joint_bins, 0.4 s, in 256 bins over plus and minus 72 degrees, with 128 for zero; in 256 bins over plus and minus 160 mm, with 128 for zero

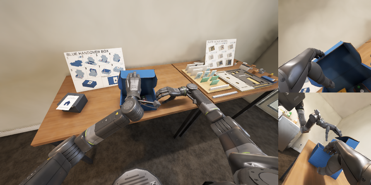R joints 43 45 -29 58 138 -92 -95, 489 -276 858, 4 75 -66, 2 66 75, 62, tips 15 8 125, 21 85 125, 4 86 125, -13 86 122, -28 88 109. L joints 52 2 -64 105 -29 -73 61, 541 -118 983, 75 -17 -64, -62 14 -77, 96, tips 15 12 123, 22 -103 125, 4 -105 125, -13 -106 122, -28 -104 102. Torso joints 239. Base. Head -14 39. Camera 117 -21 1332, 70 -19 -69, -24 -97 2

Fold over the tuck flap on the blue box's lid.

128 128 128 128 128 128 128 125 128 128 128 128 128 128 128 128 128 128 128 128 128 128 128 130 126 132 116 138 133 126 255 128 128 128 128 126 128 128 127 128 128 128 128 128 128 128 128 128 128 128 128 128
